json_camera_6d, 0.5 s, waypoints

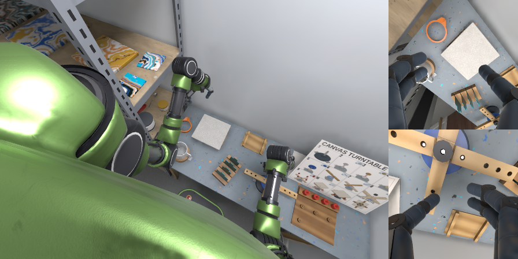R 413 211 837, 0 46 89, -100 -9 4, 38, tips 0 -28 145, 12 27 147, -12 28 147. L 23 -163 809, -4 38 92, 98 -18 12, 74, tips 0 46 145, 12 -45 147, -12 -45 147. Base. Camera 979, 0 -46 -89
{"right": {"position": [0.413, 0.211, 0.837], "rotation": [-0.099, 0.883, -0.459, -0.995, -0.090, 0.041], "gripper": 0.038, "thumb": [0.000, -0.028, 0.145], "index": [0.012, 0.027, 0.147], "middle": [-0.012, 0.028, 0.147]}, "left": {"position": [0.023, -0.163, 0.809], "rotation": [-0.215, -0.908, 0.361, 0.976, -0.183, 0.121], "gripper": 0.074, "thumb": [0.000, 0.046, 0.145], "index": [0.012, -0.045, 0.147], "middle": [-0.012, -0.045, 0.147]}, "base": [0.000, 0.000, 0.000]}

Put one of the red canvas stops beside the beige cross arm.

{"right": {"position": [0.414, 0.211, 0.837], "rotation": [-0.099, 0.884, -0.458, -0.995, -0.091, 0.040], "gripper": 0.038, "thumb": [0.000, -0.029, 0.145], "index": [0.012, 0.028, 0.146], "middle": [-0.012, 0.028, 0.147]}, "left": {"position": [0.024, -0.163, 0.809], "rotation": [-0.215, -0.908, 0.359, 0.976, -0.182, 0.123], "gripper": 0.074, "thumb": [0.000, 0.046, 0.146], "index": [0.012, -0.045, 0.147], "middle": [-0.012, -0.045, 0.147]}, "base": [0.003, 0.012, 0.092]}
